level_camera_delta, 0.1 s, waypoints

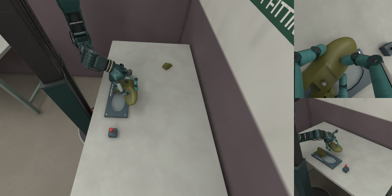R -71 586 434, 41 84 -34, -84 22 -49, 51, tips 0 -45 152, 5 3 141, -44 25 152. Base. Camera 724, 4 82 57, 100 -4 0

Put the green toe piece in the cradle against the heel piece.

R500499500500500500485t500531490i500500500m542484486 B500500577
